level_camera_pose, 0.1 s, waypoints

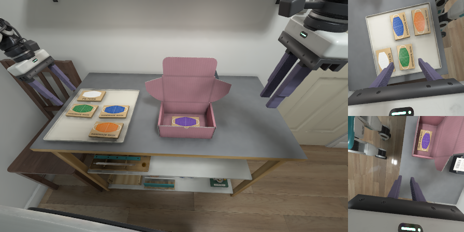R 253 248 277, -5 100 0, 4 0 100, 30. L -465 393 461, 26 97 -2, -9 0 -100, 87. Base. Camera 501, 0 76 65, 100 0 0
R563562319495600500504500600030 L384598365526597498491500400087 B500500500

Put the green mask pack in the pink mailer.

R563562319495600500503500600030 L386606365526597498491500400087
